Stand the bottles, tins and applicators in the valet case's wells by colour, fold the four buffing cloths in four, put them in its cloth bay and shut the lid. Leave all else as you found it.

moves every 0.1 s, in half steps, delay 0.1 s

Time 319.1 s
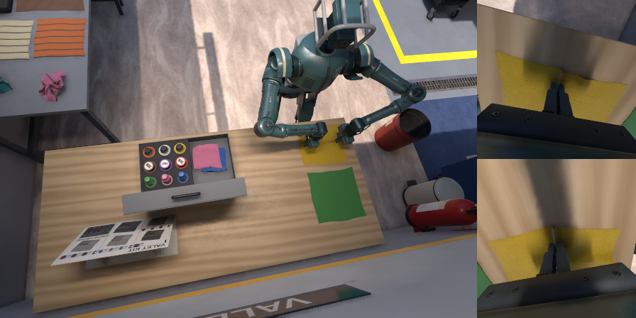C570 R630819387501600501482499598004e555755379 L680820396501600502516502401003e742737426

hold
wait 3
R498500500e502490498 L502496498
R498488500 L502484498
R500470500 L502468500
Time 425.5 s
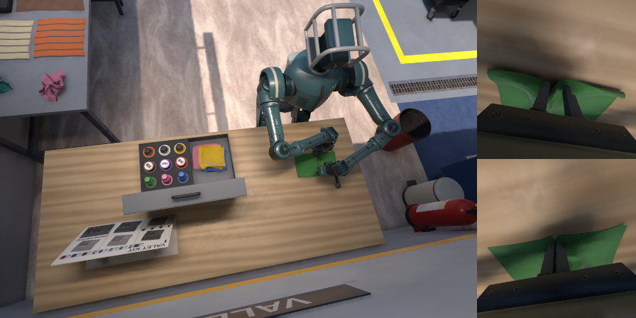C570 R644819370504598482598500518002e573756351 L648818346500598519400502490024e706745380

hold
hold
hold
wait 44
L500500500500500500497
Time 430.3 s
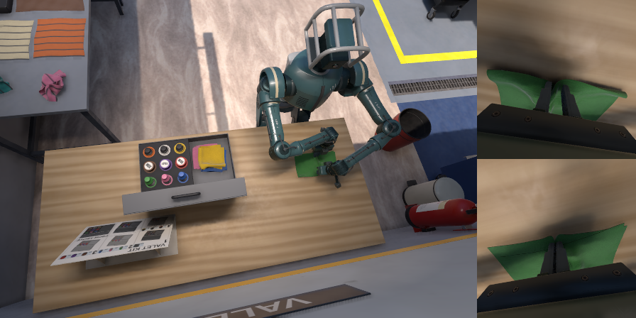C570 R644819370503598482598500518002e573756351 L648818346500598519400502490020e706745380

L500500500500500500508
L502500500500500500497
hold
hold
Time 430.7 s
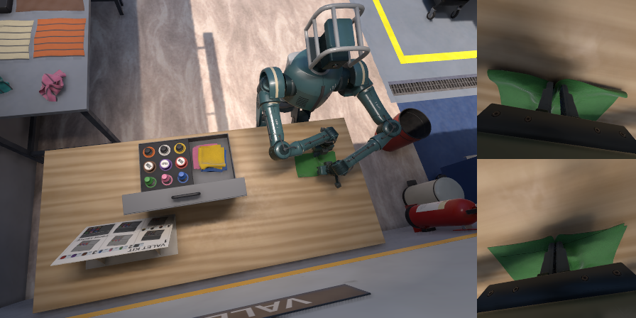C570 R644819370503598482598500518002e573756351 L648818346500598519400502490015e706745380

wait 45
L500502498500500500497
L500502498500500500508
L500500500500500500508
L500500500500500500508
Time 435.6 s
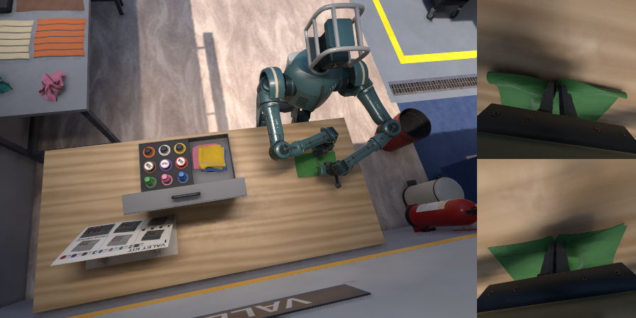C570 R644819370503598482598500518002e573756351 L648818346500598519400502490011e706745380

L500500500500500500508
L500500500500500500508
L500500500500500500508
L500500500500500500508
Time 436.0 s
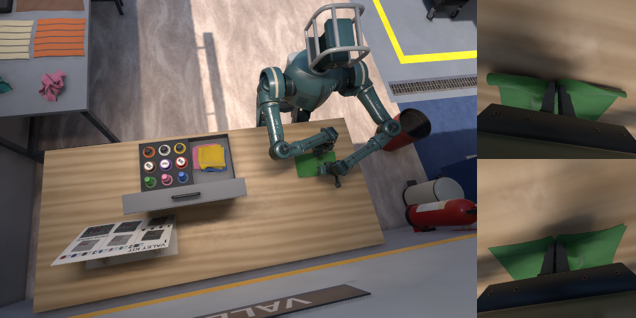C570 R644819370503598482598500518002e573756351 L648818346500598518400502491007e706745380

L500502500500500500508
L500502500500500500508
L500502500502500500508
L500500500502500500508
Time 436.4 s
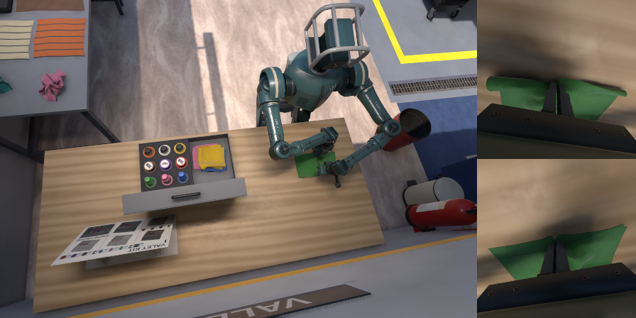C570 R644819370503598482598500518002e573756351 L648818346500598519400502491004e706745380

hold
L500500498500500500508
hold
hold
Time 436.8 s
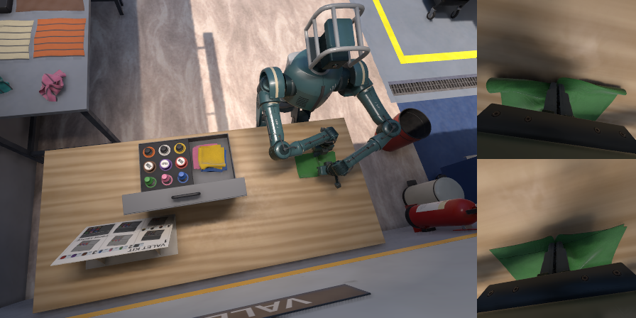C570 R644819370503598482598500518002e573756351 L648818346500598519400502491003e706745380

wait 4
R498496500 L500492500500500500504
R498484500 L500480500
R500464500 L500464500
R500450500e501466494 L500456500
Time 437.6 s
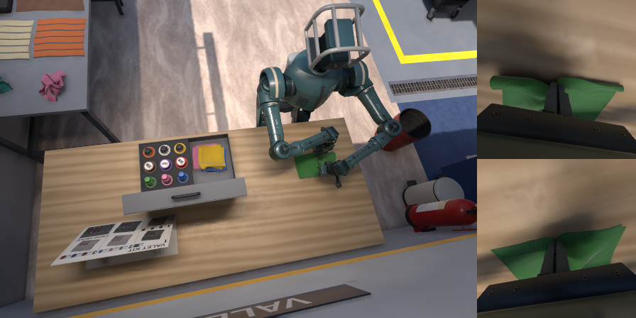C570 R644815370503598482598500518002e573755350 L648814346500598519400502491002e706743380

R498446500 L498452500
R498444500e498480496 L498450500498500500500e502468502
R494446501e498470496 L494448501498498500500
R492446501e493466495 L492448501
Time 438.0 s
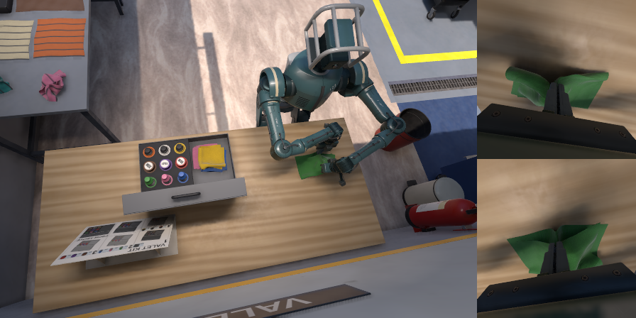C570 R643804370503598482598500518002e573748349 L647804346500598518401502490002e707737380

R488446501498500500500 L490450501498496500500
R486448502498498500500 L488450501
R486448502 L486448502498496500500
R484448502 L484450502496496498500
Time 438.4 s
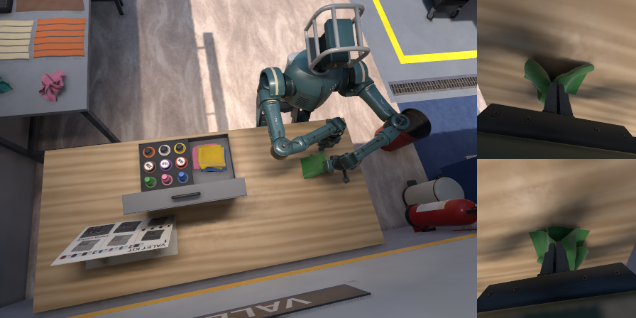C570 R640792370503598481598500519002e571742348 L645793346499599517401502487002e707732380

R478452503498498500500 L478454503496494498500
R470460504 L470458504496494500500
R458470505498498498500 L462468505494494501500e481478494
R454480505498498498500e457472497 L458480505494492499500e475476493
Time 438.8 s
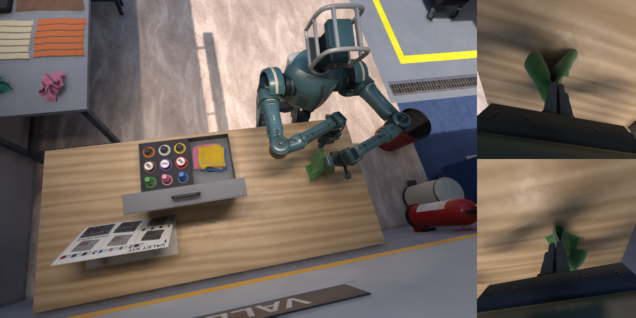C570 R634783371504598479598500520002e566738348 L639784347499599513401501483002e704727380

R460490505498498500500e462468499 L464490504496494498500
R474494503e476472501 L476496503498496500500
R488498501e488482501 L490498501
Re496494500
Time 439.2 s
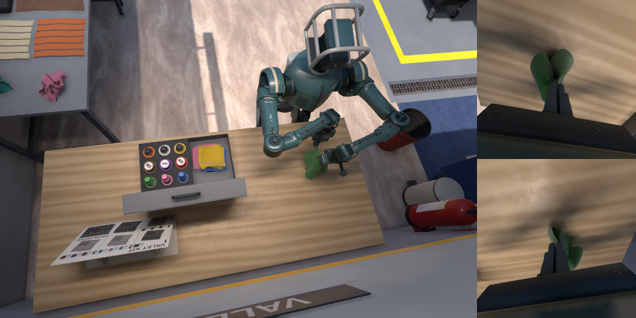C570 R628782372505598479598500521002e560732348 L634783348499599510402502480002e700725378

hold
L500500500
hold
hold
